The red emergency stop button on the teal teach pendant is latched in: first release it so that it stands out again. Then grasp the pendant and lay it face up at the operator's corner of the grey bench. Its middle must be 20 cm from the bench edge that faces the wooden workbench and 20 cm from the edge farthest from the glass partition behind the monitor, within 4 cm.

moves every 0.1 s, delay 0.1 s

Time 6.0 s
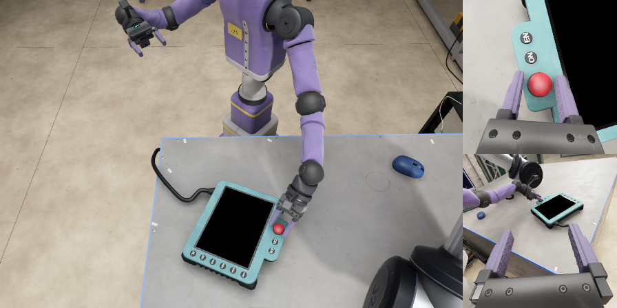C554 R443654457557507418418508443068e444679536 L533718341457572445426506567031e560676423

hold
L501497502
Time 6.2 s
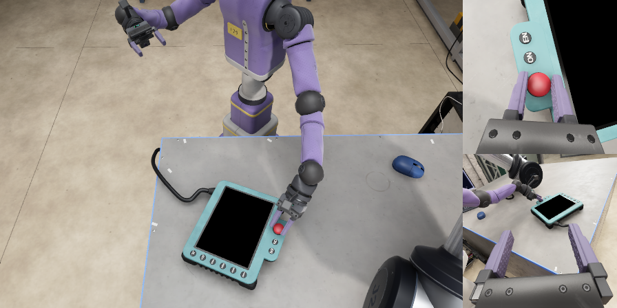C554 R443654457557507418418508443068e444679536 L533718341457572445426506567028e560676423

L501496502
R501499502 L501494502
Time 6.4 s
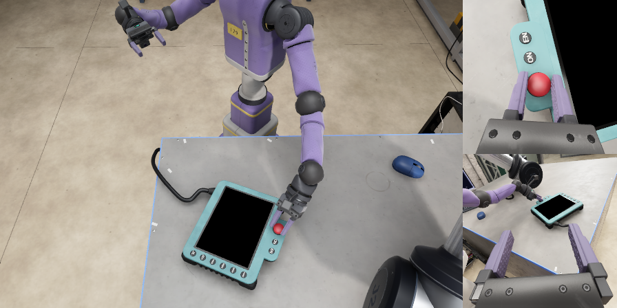C554 R443654457557507418418508443068e444679536 L533718341457572445426506567028e560676423

L501492502
hold
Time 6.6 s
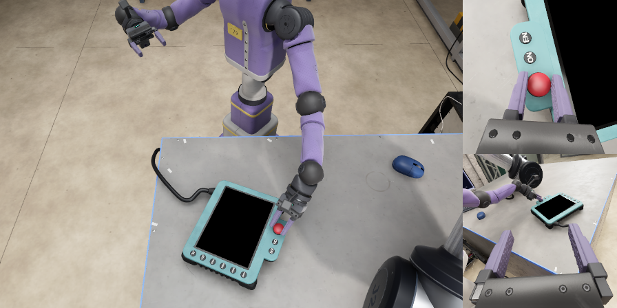C554 R443654457557507418418508443068e444679536 L533718341457572446426506567028e560677423

hold
hold
